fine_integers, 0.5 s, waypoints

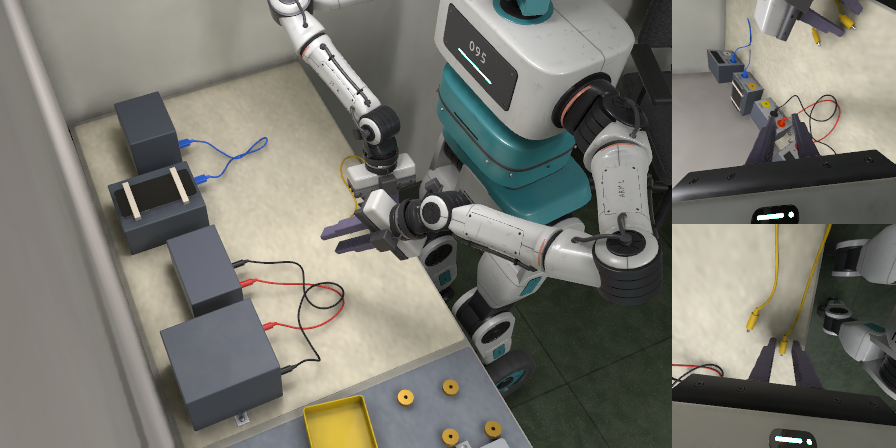R 309 5 15, 5 26 -97, -99 17 0, 30. L 467 79 179, 45 -55 -71, -45 54 -71, 30. Base. Camera 874 779 1354, -29 -50 -81, -88 48 2
30863,534,1494,-18873,22399,2478,2951,46682,7932,17877,-9148,25286,-10487,2950,0,0,0

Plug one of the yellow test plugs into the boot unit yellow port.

30853,522,1504,-18754,22492,2464,0,46665,7921,17882,-9148,25284,-10489,2951,-1,4,1
